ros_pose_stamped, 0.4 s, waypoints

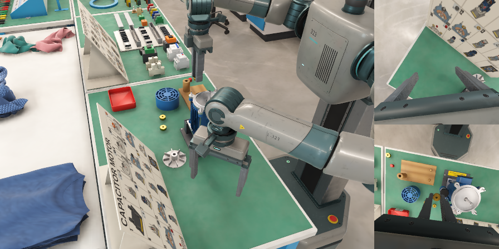R 544 -108 1032, 0 0 -100, -3 100 0, 24. L 631 292 950, 1 0 -100, 71 -71 1, 122. Base. Camera 878 769 1621, -24 -71 -66, -95 32 0
right_pose: {position: {x: 0.5437, y: -0.1076, z: 1.0323}, orientation: {x: -0.016, y: 1.000, z: -0.002, w: 0.001}}
right_gripper: {position: 0.0238}
left_pose: {position: {x: 0.6309, y: 0.2916, z: 0.9499}, orientation: {x: 0.924, y: 0.382, z: 0.002, w: 0.002}}
left_gripper: {position: 0.1215}
base: {forward: 0.0000, left: 0.0000, turn_left: 0.000}

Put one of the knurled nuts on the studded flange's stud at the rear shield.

right_pose: {position: {x: 0.5020, y: -0.0538, z: 1.0535}, orientation: {x: -0.475, y: 0.880, z: -0.001, w: -0.003}}
right_gripper: {position: 0.0189}
left_pose: {position: {x: 0.6311, y: 0.2915, z: 0.9497}, orientation: {x: 0.924, y: 0.382, z: 0.002, w: 0.003}}
base: {forward: -0.0001, left: 0.0002, turn_left: 0.000}
